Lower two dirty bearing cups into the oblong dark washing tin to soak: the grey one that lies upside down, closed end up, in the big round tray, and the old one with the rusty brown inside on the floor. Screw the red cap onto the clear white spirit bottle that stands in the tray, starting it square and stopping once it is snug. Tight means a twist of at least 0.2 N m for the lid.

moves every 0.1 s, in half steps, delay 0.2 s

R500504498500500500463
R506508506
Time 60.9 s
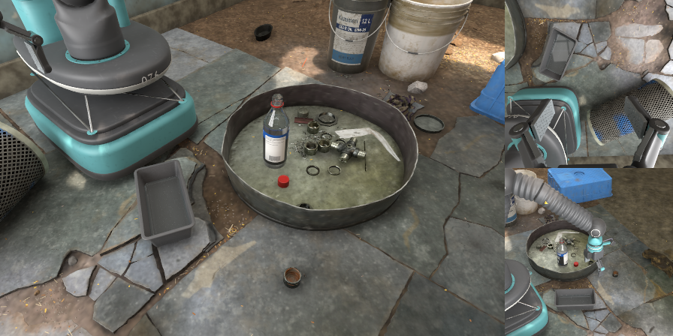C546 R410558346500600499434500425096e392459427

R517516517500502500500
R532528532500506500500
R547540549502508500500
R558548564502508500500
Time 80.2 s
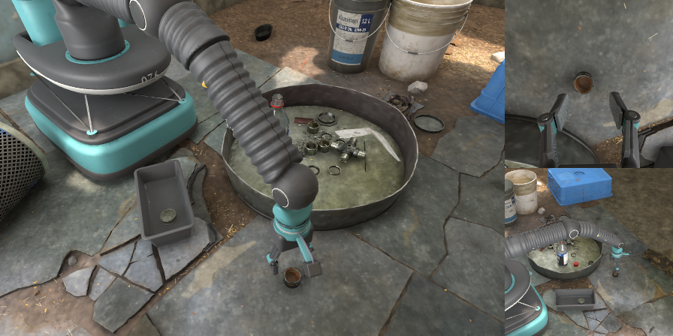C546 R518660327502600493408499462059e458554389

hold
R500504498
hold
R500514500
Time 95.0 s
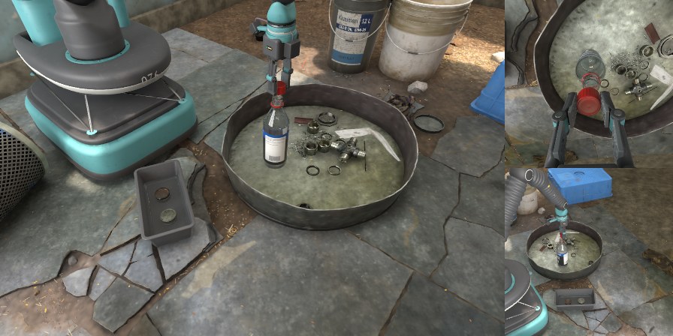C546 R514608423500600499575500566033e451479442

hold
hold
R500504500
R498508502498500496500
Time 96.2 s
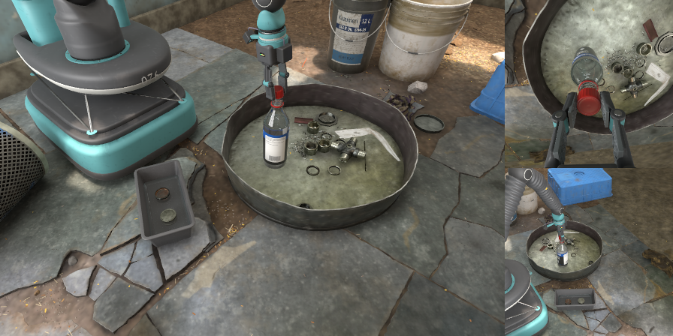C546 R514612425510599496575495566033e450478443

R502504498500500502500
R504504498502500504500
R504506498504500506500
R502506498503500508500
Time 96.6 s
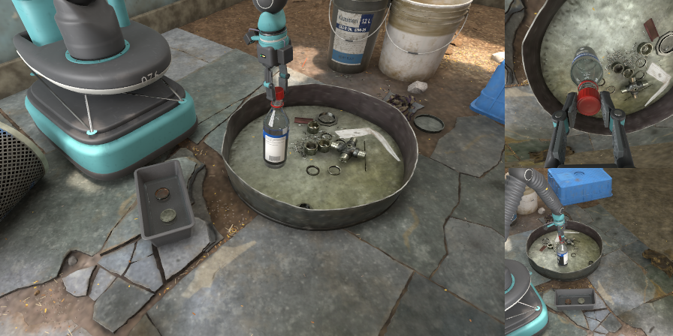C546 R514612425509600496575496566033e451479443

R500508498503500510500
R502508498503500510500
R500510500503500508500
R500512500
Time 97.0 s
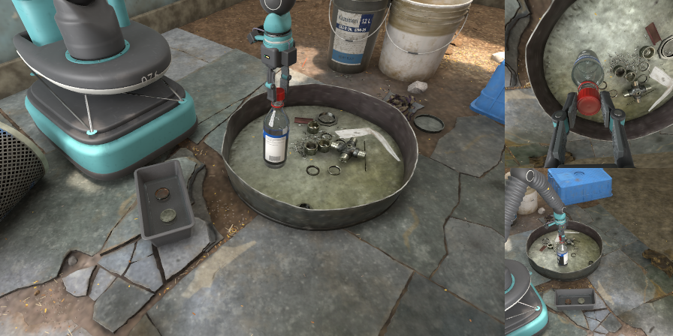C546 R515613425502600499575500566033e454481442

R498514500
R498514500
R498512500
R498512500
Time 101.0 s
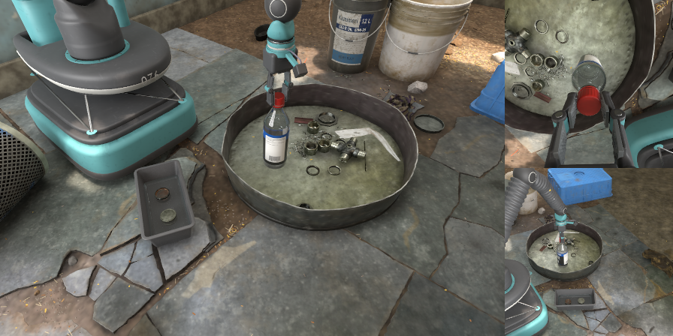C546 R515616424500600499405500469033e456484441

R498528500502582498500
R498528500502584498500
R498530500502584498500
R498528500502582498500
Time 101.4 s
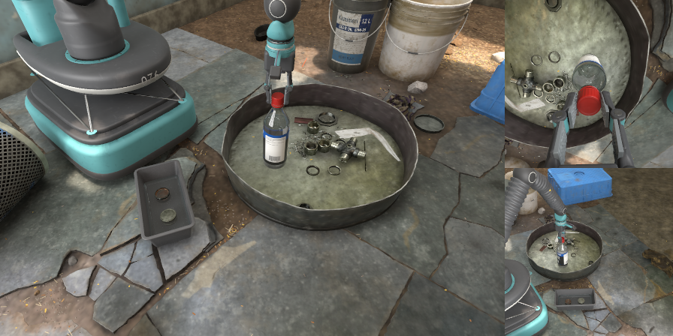C546 R515616425500600499404500528033e456484441

R498528500500582498500
R498528498500584500500
R496528500502562500500
R496528500500530500500
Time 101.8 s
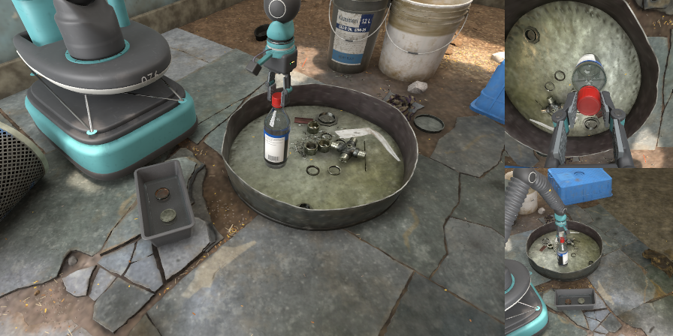C546 R515617425500600500437501577033e456484441

hold
R500504498500500500500
hold
hold
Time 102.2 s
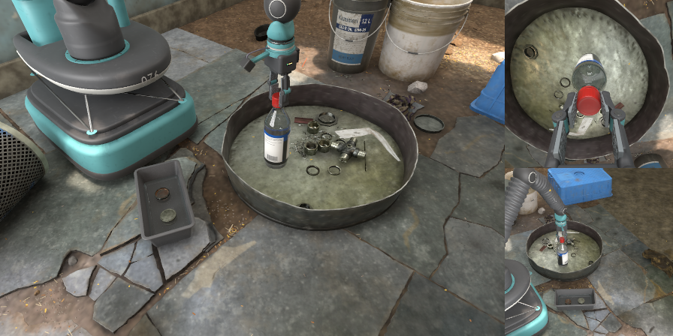C546 R515617425501600499446501584033e456484441

hold
hold
R500504500500500500537
hold
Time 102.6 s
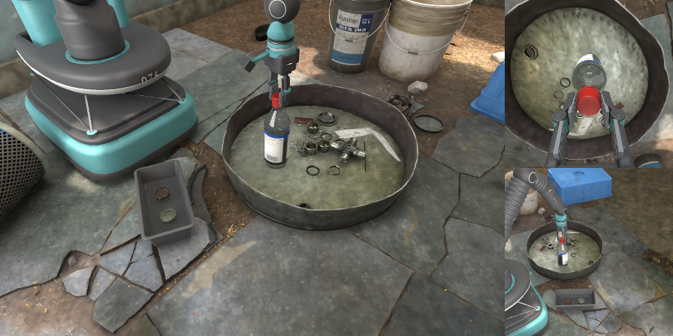C546 R515617424501600499446501584033e456484441

hold
hold
hold
hold
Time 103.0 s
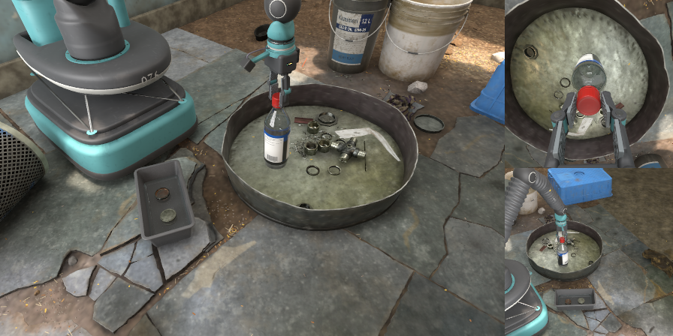C546 R515617424500600499446501584049e456484441

hold
R500494498
R500476498
R500450498
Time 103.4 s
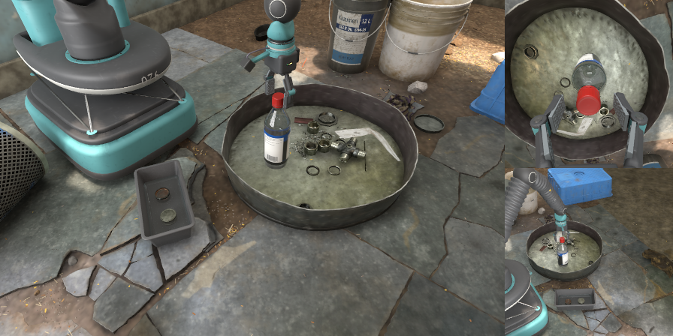C546 R515616424501600499446501584070e456483441

R498424500
R498408500
R500406498
R500422498
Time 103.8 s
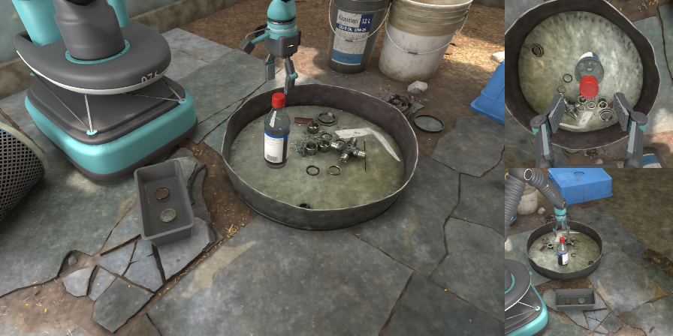C546 R515603425501600499446501584070e450478443

R500444498
R500470500
hold
hold
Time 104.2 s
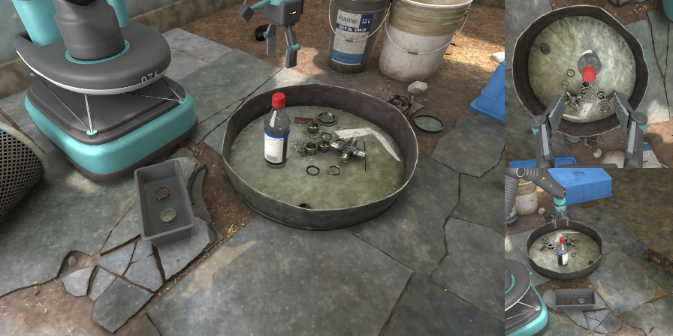C546 R515587424501600499446501584070e440470446

hold
R500504498
hold
hold
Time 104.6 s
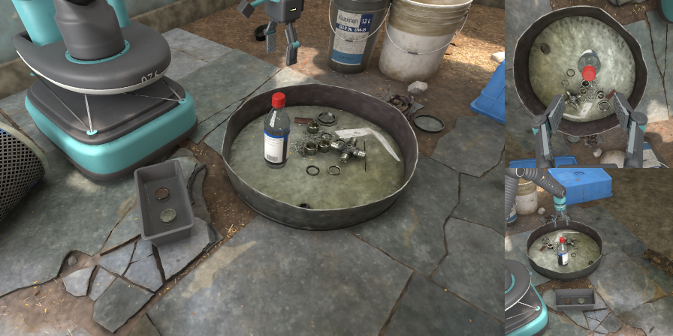C546 R515587425501600499446501584070e440470446

hold
hold
hold
hold
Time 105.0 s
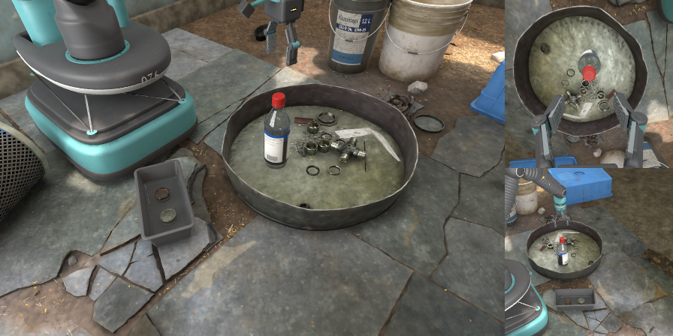C546 R515587424501600499446501584070e440470446

hold
hold
hold
hold
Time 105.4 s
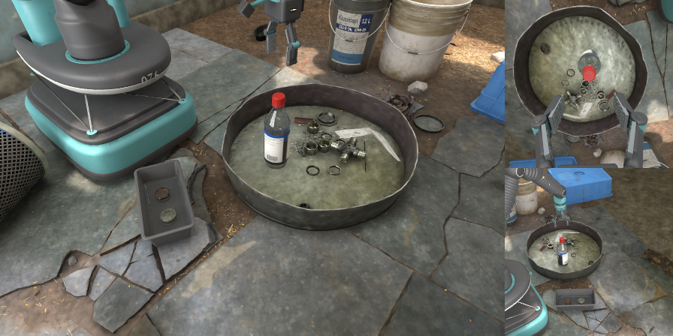C546 R515587424501600499446501584070e440470446

hold
hold
hold
hold
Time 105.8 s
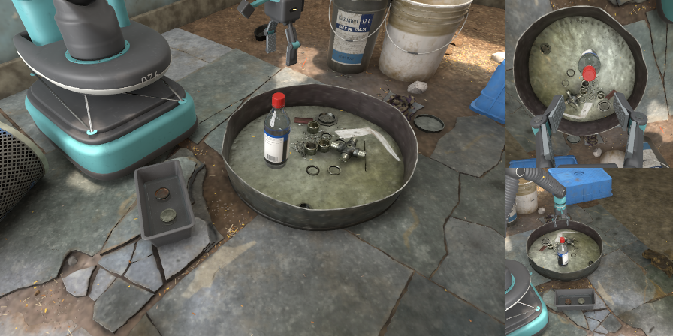C546 R515587424501600499446501584070e440470446

done
